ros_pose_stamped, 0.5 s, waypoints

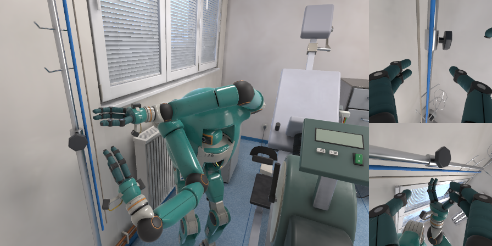R 319 -480 1090, -73 -36 58, 60 7 80, 78, tips 0 -48 145, 12 47 146, -12 47 146. L 244 -494 1201, 24 -97 9, 97 24 0, 77, tips 0 48 146, 12 -47 147, -12 -47 147. Camera 922 -459 1433, -87 32 -36, 34 94 1
right_pose: {position: {x: 0.3187, y: -0.4796, z: 1.0899}, orientation: {x: 0.411, y: -0.202, z: -0.546, w: 0.701}}
right_gripper: {position: 0.0778}
right_thumb: {thumb_x: 0.0000, thumb_y: -0.0480, thumb_z: 0.1452}
right_index: {index_x: 0.0115, index_y: 0.0469, index_z: 0.1464}
right_middle: {middle_x: -0.0115, middle_y: 0.0469, middle_z: 0.1464}
left_pose: {position: {x: 0.2437, y: -0.4942, z: 1.2009}, orientation: {x: 0.416, y: 0.531, z: -0.456, w: 0.581}}
left_gripper: {position: 0.0770}
left_thumb: {thumb_x: 0.0000, thumb_y: 0.0475, thumb_z: 0.1459}
left_index: {index_x: 0.0115, index_y: -0.0466, index_z: 0.1467}
left_middle: {middle_x: -0.0115, middle_y: -0.0466, middle_z: 0.1467}

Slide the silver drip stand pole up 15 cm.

right_pose: {position: {x: 0.3186, y: -0.4797, z: 1.0900}, orientation: {x: 0.411, y: -0.203, z: -0.546, w: 0.701}}
right_gripper: {position: 0.0782}
right_thumb: {thumb_x: 0.0000, thumb_y: -0.0488, thumb_z: 0.1461}
right_index: {index_x: 0.0115, index_y: 0.0472, index_z: 0.1464}
right_middle: {middle_x: -0.0115, middle_y: 0.0472, middle_z: 0.1464}
left_pose: {position: {x: 0.2542, y: -0.5476, z: 1.2028}, orientation: {x: 0.420, y: 0.520, z: -0.469, w: 0.577}}
left_gripper: {position: 0.0619}
left_thumb: {thumb_x: 0.0000, thumb_y: 0.0401, thumb_z: 0.1459}
left_index: {index_x: 0.0115, index_y: -0.0371, index_z: 0.1467}
left_middle: {middle_x: -0.0115, middle_y: -0.0371, middle_z: 0.1467}
